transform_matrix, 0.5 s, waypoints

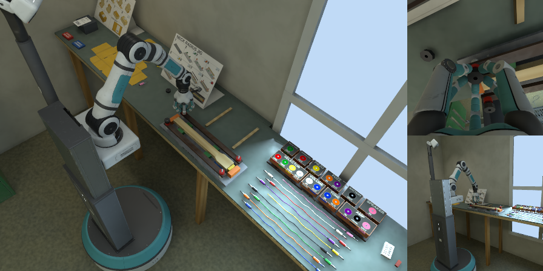R 545 12 91, 0 0 -100, -96 -28 0, 31, tips 0 -23 145, 22 -6 146, 14 20 146, -13 19 146, -22 -7 146. Base. Camera -278 -961 1446, 45 43 -78, 73 -69 3
matrix: 0.281 -0.960 0.002 0.545 -0.960 -0.281 -0.003 0.012 0.004 -0.001 -1.000 0.091; gripper: 0.031; thumb: 0.000 -0.023 0.145; index: 0.022 -0.006 0.146; middle: 0.014 0.020 0.146; ring: -0.013 0.019 0.146; little: -0.022 -0.007 0.146
base: 0.000 0.000 0.000

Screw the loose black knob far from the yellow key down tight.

matrix: 0.887 -0.461 -0.002 0.544 -0.461 -0.887 0.001 0.012 -0.002 0.000 -1.000 0.089; gripper: 0.038; thumb: 0.000 -0.027 0.145; index: 0.025 -0.008 0.145; middle: 0.016 0.022 0.145; ring: -0.015 0.021 0.145; little: -0.025 -0.008 0.146
